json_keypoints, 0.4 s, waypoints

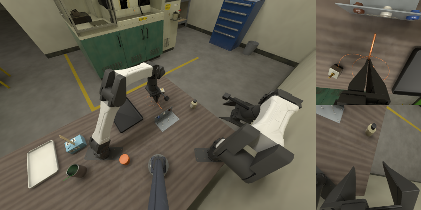R 245 -340 161, 48 15 -86, 84 -38 40, 75. L 391 18 54, 4 0 -100, -54 84 -2, 4. Camera -86 1 638, 61 1 -80, 2 -100 0
{"right": {"points": [187.1, -358.6, 264.8, 205.0, -322.3, 142.3, 284.4, -358.4, 180.0]}, "left": {"points": [385.8, 17.9, 174.1, 384.6, 28.2, 53.9, 397.6, 8.2, 54.4]}}

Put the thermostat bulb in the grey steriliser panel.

{"right": {"points": [187.2, -358.6, 264.8, 205.1, -322.3, 142.3, 284.5, -358.2, 180.1]}, "left": {"points": [366.2, 19.4, 174.7, 361.8, 30.6, 54.9, 374.3, 15.0, 54.7]}}
